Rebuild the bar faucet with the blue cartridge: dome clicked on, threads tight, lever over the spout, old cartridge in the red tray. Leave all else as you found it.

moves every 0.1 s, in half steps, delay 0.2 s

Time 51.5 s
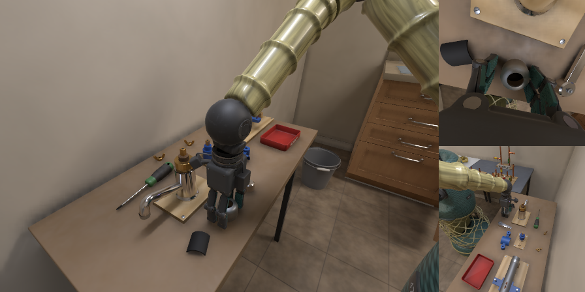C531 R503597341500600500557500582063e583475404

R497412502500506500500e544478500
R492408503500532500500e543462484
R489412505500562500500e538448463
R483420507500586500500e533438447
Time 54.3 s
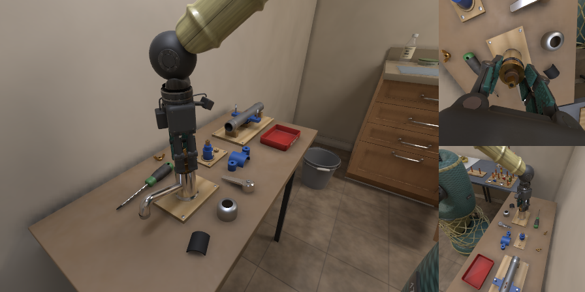C531 R478572357500600500537500407045e576446353

R500500500499388498500e516536604
R500500500499384498500e514542603
R500502500499384498500e512548600
R500502500499384498500e509554595
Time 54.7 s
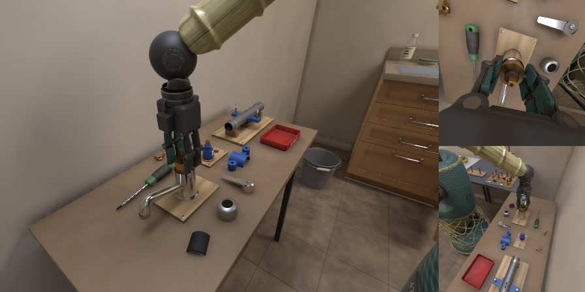C531 R478572357500600501596501471045e580452372

R500502500498384497500e505556590
R500500500499384496500e502558582
R502500499500384497500
R502502499500386497500e498560566
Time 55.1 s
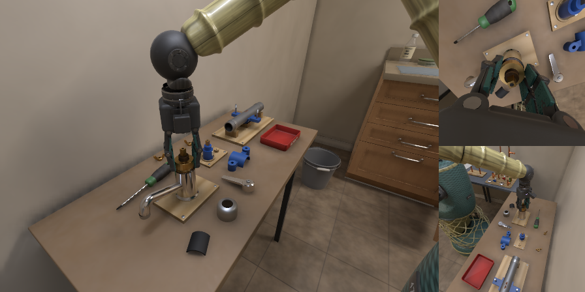C531 R478572357499600500588501547045e581464391

R502502499500388497500
R502502499500388497500e493556552
R502502499502390496500e493556549
R502502499502390496500
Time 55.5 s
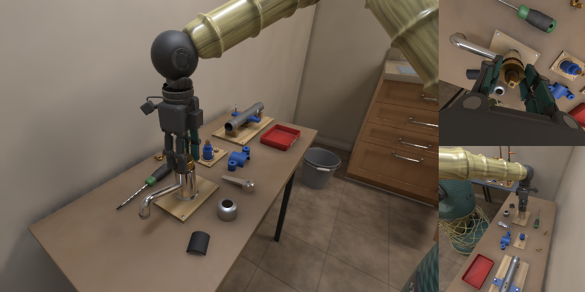C531 R478572357499600500512501599045e582476405

R502502499502392496500e491550536
R502502499502394499500
R502502499502394499500e494544529
R502502499502394499500
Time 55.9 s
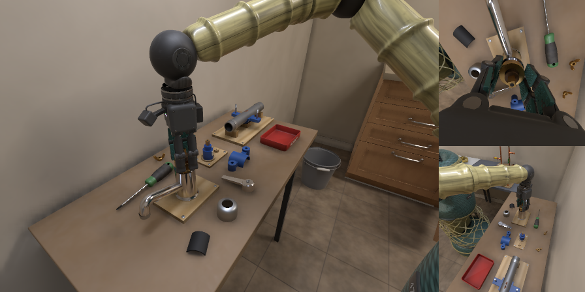C531 R478572357500600500443500582045e581487413

R502502499502394499500e493542525
R502500499502396499500
R502500499502394499500e494542522
R502500499502394499500
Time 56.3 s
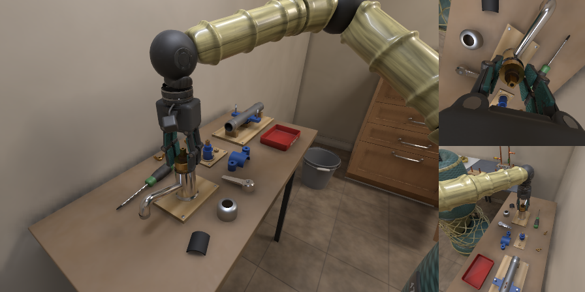C531 R478572357500600500401500516045e579495418

R502500499500404497500e490536514
R502500499500444497500
hold
R502500499502498499500
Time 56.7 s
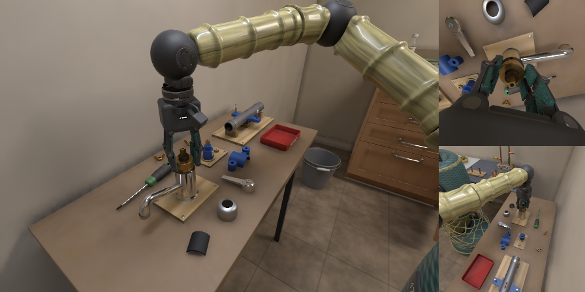C531 R478572357499600500411499454045e579503422

hold
hold
R500500500500500497511
hold
hold
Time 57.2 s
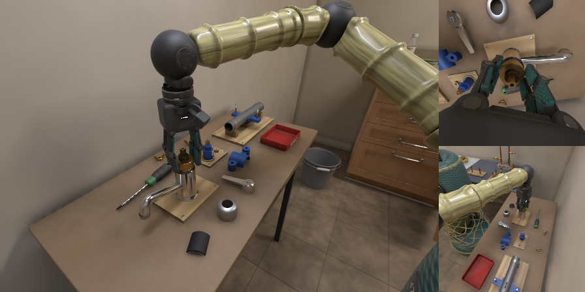C531 R478572357500600500412499452045e578503422

R500500497
R500500497500512500500
R500500500501550502500e505482494
R500500500501586502500
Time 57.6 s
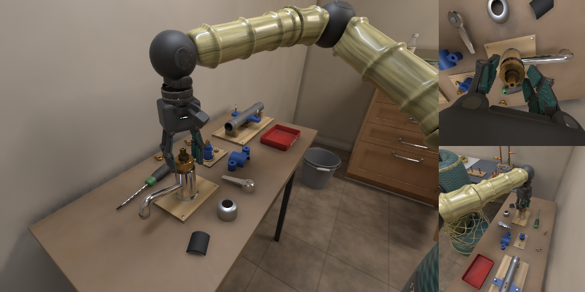C531 R478572357500600500410500456056e578502422

R500498500500602500500e504464482
R499498498498606501500
R500500500498606501500e506460478
R502498499500604500500e505462477
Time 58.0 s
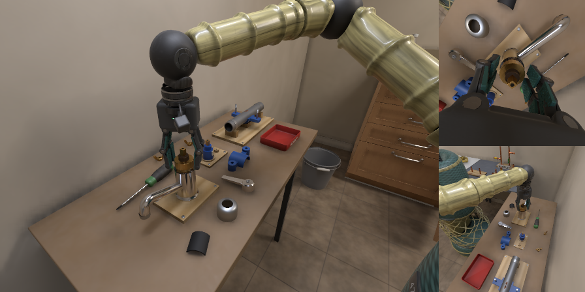C531 R478572357500600500403500526056e579495418

R499498498500604500500
R499500498500606500500e503456470
R500500500501606502500
R500500500501608502500e506454467
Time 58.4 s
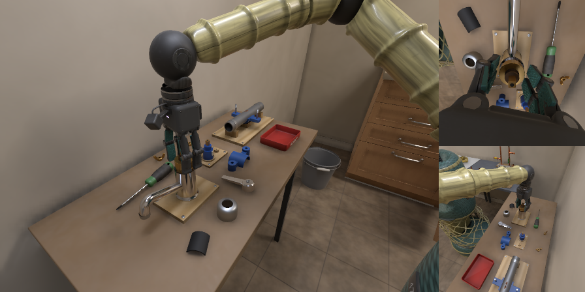C531 R478572357500600500461500592056e580486412

R502498499498610501500
R500500500498610501500e504450458
R500498500501610502500e502448452
R499498498500612500500
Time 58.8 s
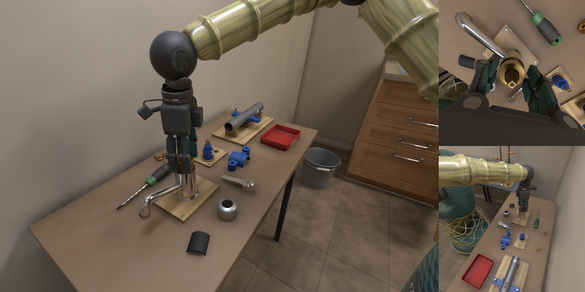C531 R478572357500600500542500591056e581475403

R499498498500614500500e499446440
R500498500501616502500
R500500500501616502500e498446428
R502498499500614503500
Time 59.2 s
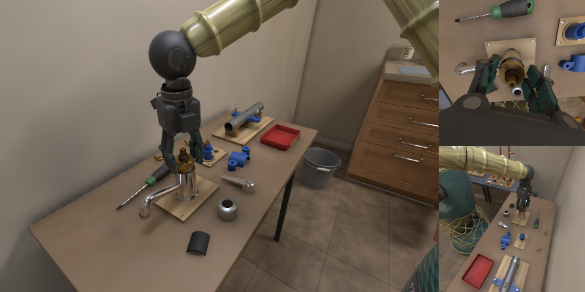C531 R478572357500600500593500536056e581462389

R500500500498614501500e493452419
R500498500500616500500e490456414
R499500498500616500500
R502500499501614502500e486462402
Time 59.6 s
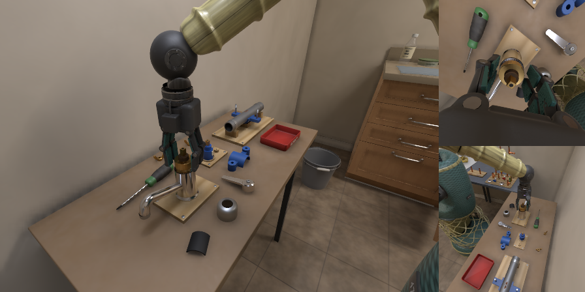C531 R478572357500600500581500441056e579452372

R500498500501604502500
R500498500500562500500
hold
hold
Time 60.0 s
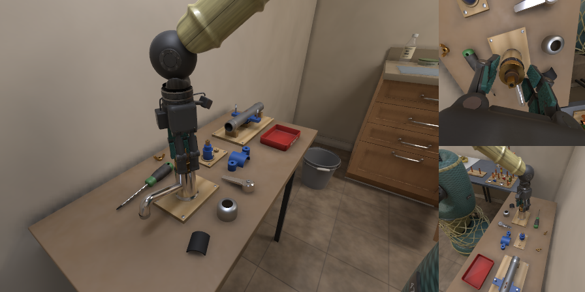C531 R478572356500600500533500406056e576446354

hold
R499500498501500502460
R500500500500500500460
R500500500500500500460
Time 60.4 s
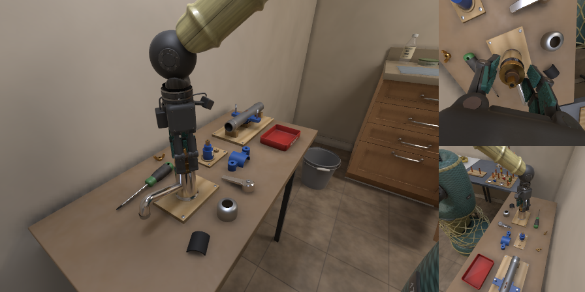C531 R478572357500600500533500406055e576446353

R500500500500500500460
R500500500500488500490e503504518
R500500500500446500490
R500500500500404500490e514528586
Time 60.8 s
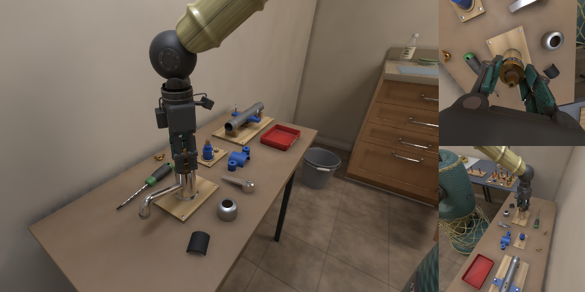C531 R478572357500600500536500407045e577446355

R500500500502386499500e516538602
R500500500499382498500
R500500500499384498500e510548596
R500500500499384498500
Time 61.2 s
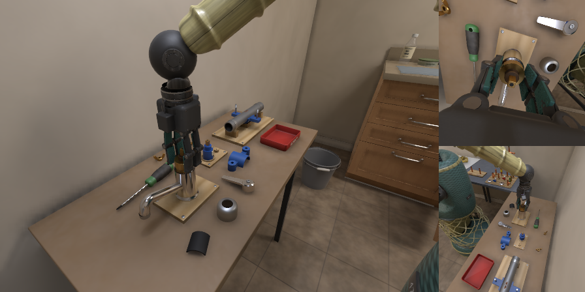C531 R478572357500600501596501471045e580453374

R500500500499384498500e506558587
R500500500499384496500
R500500500499384496500e499560574
R500500500500386497500e497562568
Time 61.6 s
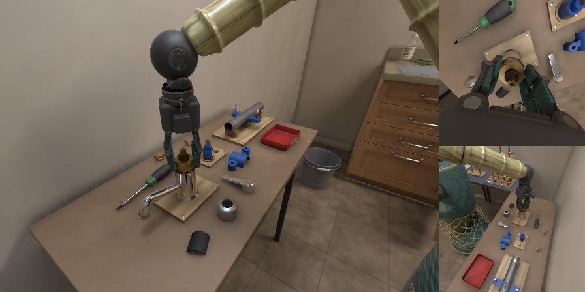C531 R478572357499600500588501547045e582464392

R502500499500388497500
R502500499500388497500e493554549
R502500499500390497500e494554546
R502500499500390497500e492552540
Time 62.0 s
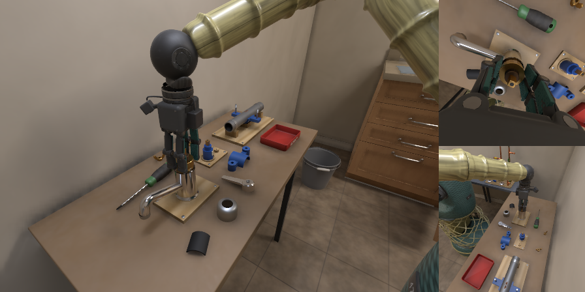C531 R478572357499600500512501599045e582477405

R502500499502392499500e493550535
R502500499502394499500
R502500499502394499500e493544527
R502500499502394499500
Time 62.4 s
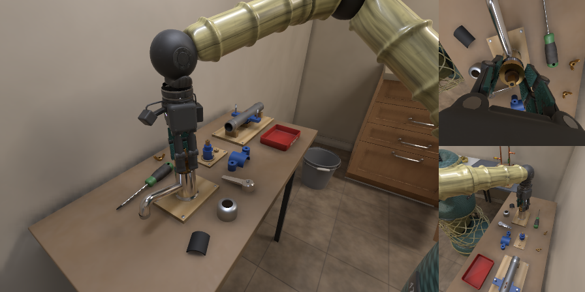C531 R478572357500600499435500576045e581487413

R500500500502396499500e492542523
R500500500502396499500
R500500500502394499500e492540520
R500500500502394499500
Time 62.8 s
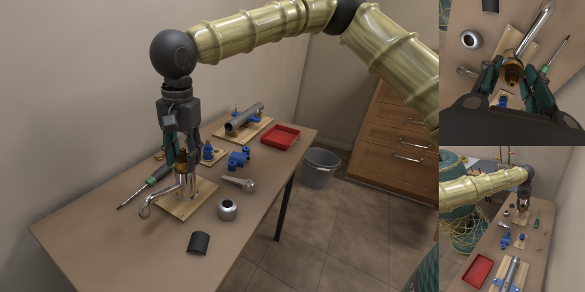C531 R478572357500600499401500516045e579496419

R500500500502404499500e493534515
R500500500502444499500
R500500500502482499500
hold
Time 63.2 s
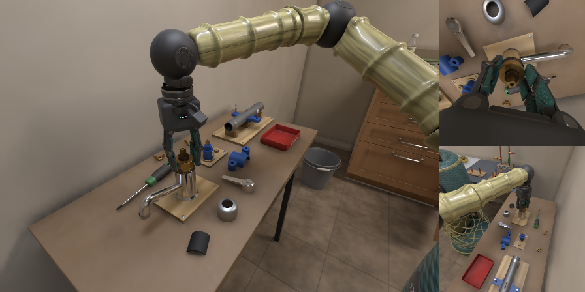C531 R478572357500600499411500454045e578504422

hold
R500500500502500499511
hold
hold
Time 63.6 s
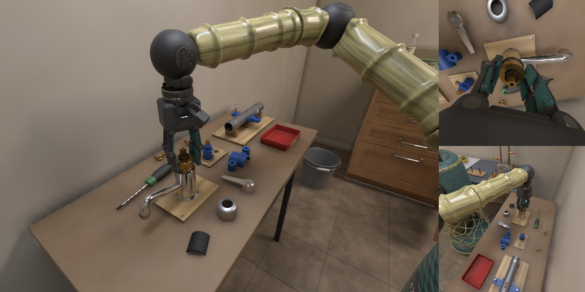C531 R478572357500600500412500452051e578504422

hold
R502500499500512500500
R500500500500550500500e503484493
R499498498500586500500
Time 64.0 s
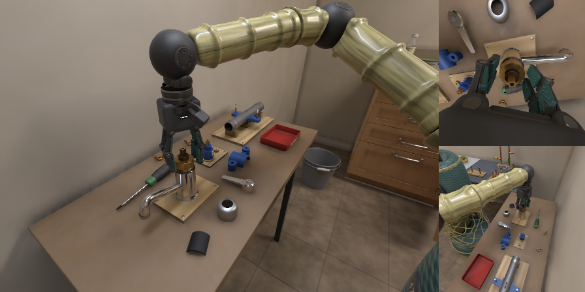C531 R478572357500600500410500456056e578503422

R499498498501602502500e506462484
R500498497500606503500
R500500500498606501500e508462480
R500500500500604500500
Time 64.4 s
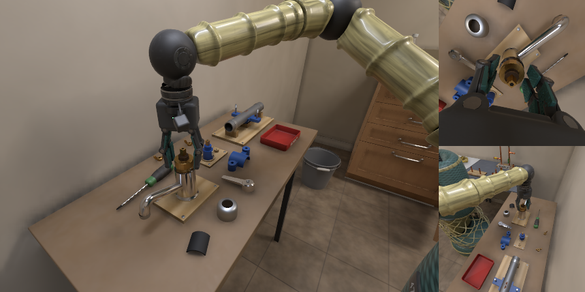C531 R478572357500600500403500526056e579495418

R500500500500604500500e504460475
R502498499500606500500
R500500500500606503500e505456469
R499498498500608503500e507456468
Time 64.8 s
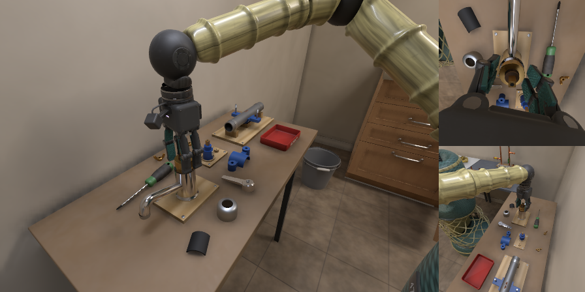C531 R478572357500600500452500588056e580486412

R500498500500610500500
R500498500500610500500e501450457
R499500498500610500500
R500500500500612500500e503448449
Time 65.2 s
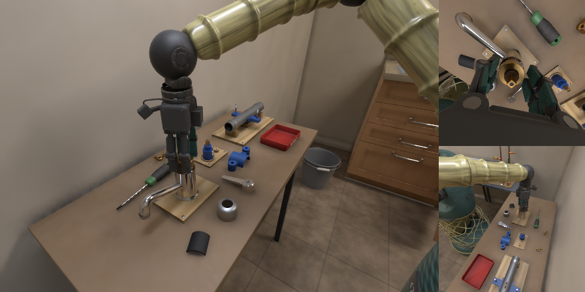C531 R478572357500600500532500595056e581475404

R500498500501614502500e502448444
R502498499501616502500
R502500499500616503500e498446428
R499500498500616503500
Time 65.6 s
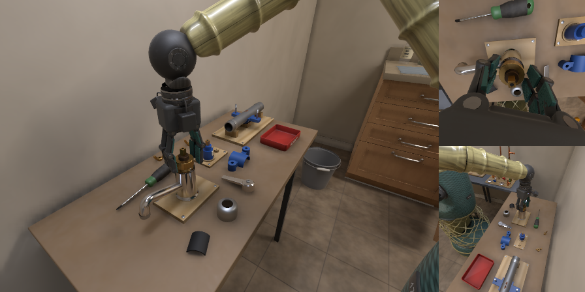C531 R478572357500600500597500525056e581463391

R500498500500614500500e492452420
R500498500500614500500
R500500500500616500500e489458409
R500498500501616502500
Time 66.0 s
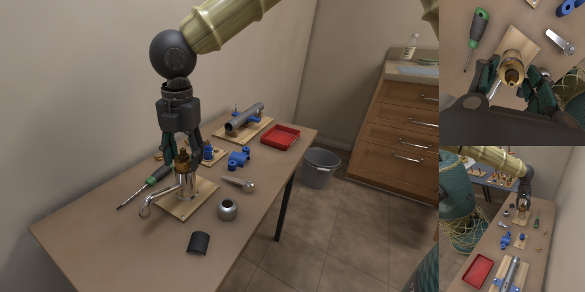C531 R478572357500600500587500451056e580452373

R500498500501604502500e486468412
R500498497501560502500
R500500500500518500500
hold
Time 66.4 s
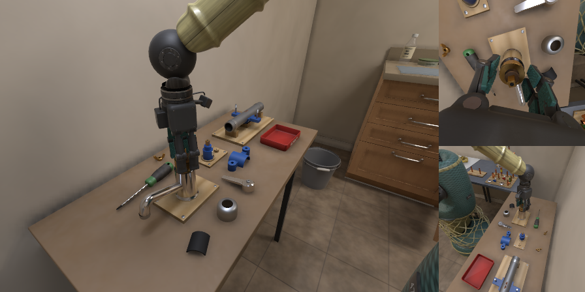C531 R478572356500600500533500406056e577446356

hold
R500500497500500500460
R500500500500500500460
R500500500500500500460
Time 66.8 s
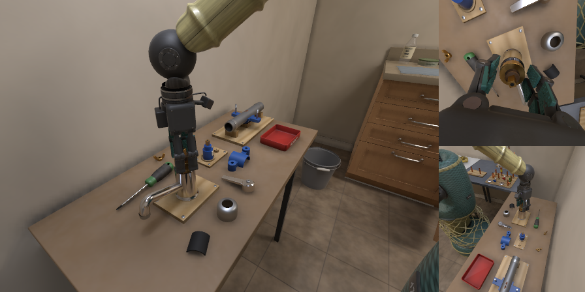C531 R478572357500600500533500406056e577446356

hold
hold
hold
hold
R500500500500500500460
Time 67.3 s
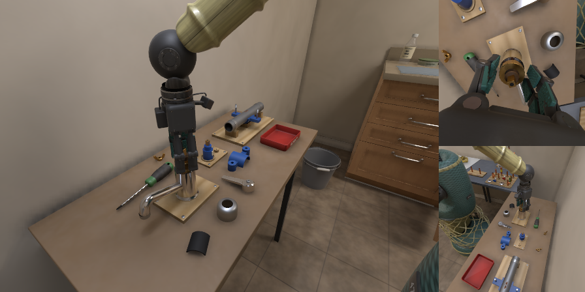C531 R478572357500600500533500406051e577446356

R500500500500488500490
R500500500500446500490e509514547
R500500500500404500490e514528586
R500500500500386500500e515538597
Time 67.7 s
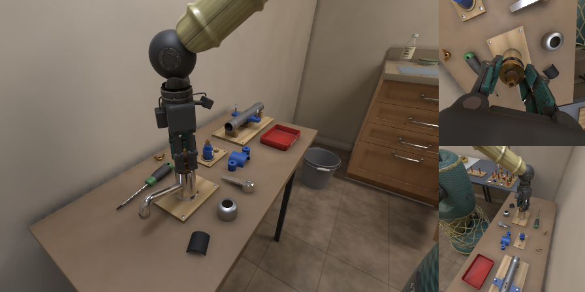C531 R478572357500600500542500409045e578447360

R500500500499384498500e513546597
R500500500499384498500e510550593
R500500500499384498500e508554590
R500500500500384497500e503556584
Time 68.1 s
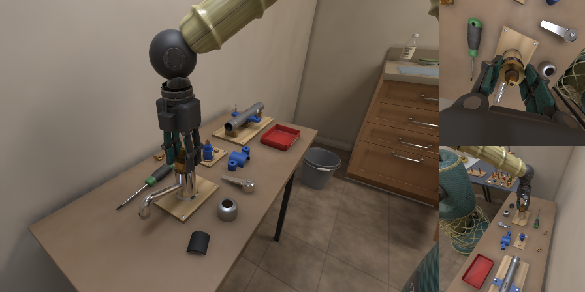C531 R478572357500600500596500471045e581456380

R500500500500386497500
R500500500500386497500e500558569
R500500500500384497500
R500500500500386497500e495558555
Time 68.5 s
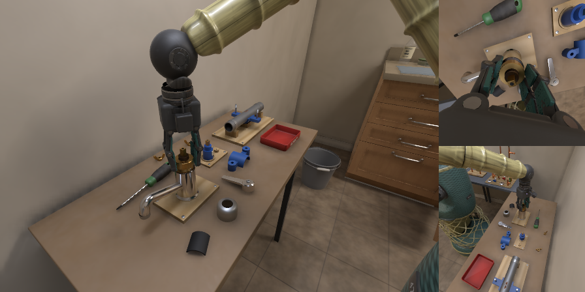C531 R478572357499600500576501565045e582468397

R500500500502390496500
R500500500502390496500e491552543
R500500500503390498500
R500500500502392499500e492546533
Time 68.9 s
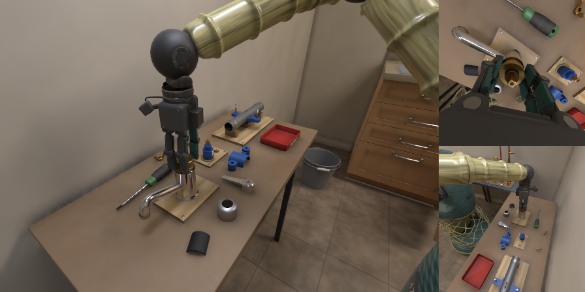C531 R478572357499600499512501599045e581481409

R500500500502394499500e493546532
R500500500502394499500e494542526
R500500500502394499500e492540523
R500500500502396499500e494540522
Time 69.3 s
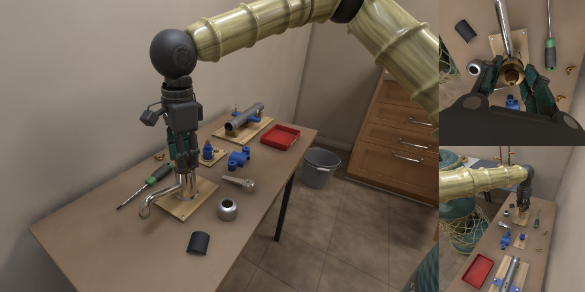C531 R478572357500600499435501576045e580491416

R500500500503396500500e494538519
R500500500503394500500e493538517
R500500500502394499500
R500500500502406499500e493532515
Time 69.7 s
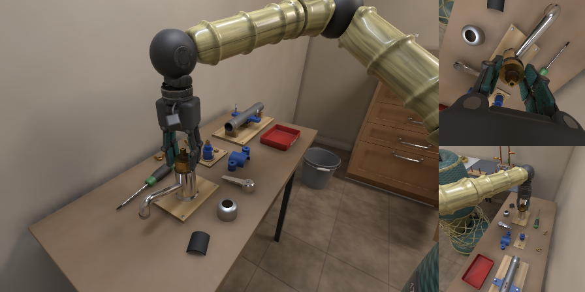C531 R478572357500600499400500506045e579500420

R500500500503444500500
hold
hold
R500500500500500500511
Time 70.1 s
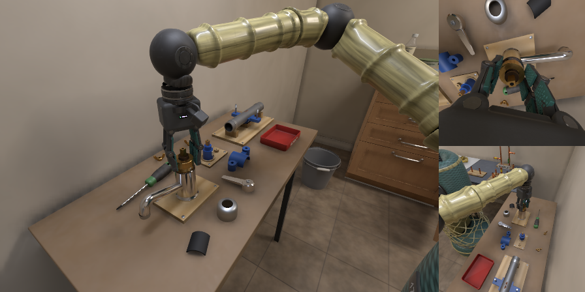C531 R478572357500600500412500453045e578504423

hold
hold
hold
hold
